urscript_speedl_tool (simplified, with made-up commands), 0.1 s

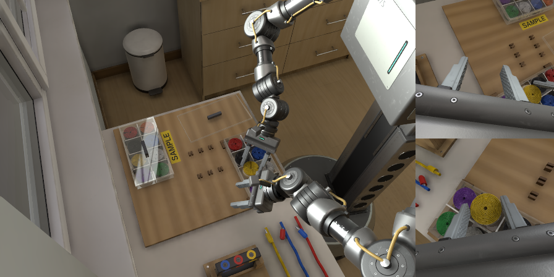R 149 1044 576, -33 70 -63, -88 0 47, 53. L 89 955 429, -68 71 19, 27 0 96, 56. Base. Camera 1852, 0 83 55, 100 0 0

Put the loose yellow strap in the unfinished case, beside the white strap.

right: speedl(in_tool([-0.044, -0.001, 0.040, 0.03, 0.00, -0.03]), a=5)
right: rq_move(155)
left: speedl(in_tool([0.000, 0.000, 0.000, 0.00, 0.00, 0.00]), a=5)
left: rq_move(124)
set_base([0.000, 0.000, 0.00])
